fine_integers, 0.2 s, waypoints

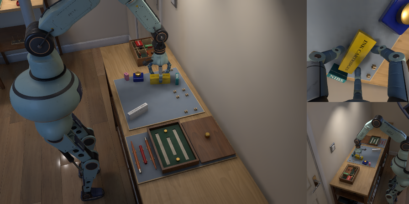R 529 -6 46, 0 0 -100, 23 97 0, 70, tips 0 -44 147, 37 21 147, -37 21 147. Base. Camera 182 -1165 952, 19 72 -67, 96 -28 -3
52869,-631,4648,-3610,-31208,-42,7042,0,-4367,14694,3743,2138,14682,-3726,2119,14713,0,0,0

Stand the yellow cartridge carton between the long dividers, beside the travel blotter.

52858,-627,4654,-3611,-31207,-42,6018,0,-3767,14694,3243,1938,14682,-3226,1819,14713,1,4,0
